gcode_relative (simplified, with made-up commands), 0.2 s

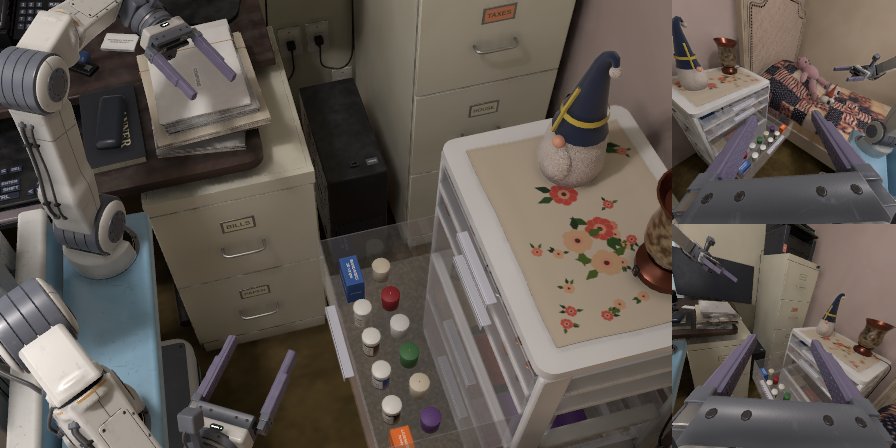R 557 -232 1032, 52 85 -7, 85 -51 11, 80. L 549 270 1077, 52 -80 -30, -77 -59 26, 80. Camera 604 -726 1989, 8 58 -81, 98 -20 -4

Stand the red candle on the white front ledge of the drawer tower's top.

T1 G91 G1 X0.0 Y0.1 Z0.0
T2 G91 G1 X23.2 Y-10.6 Z-29.3 A2.5 B1.7 C1.7 S80.0
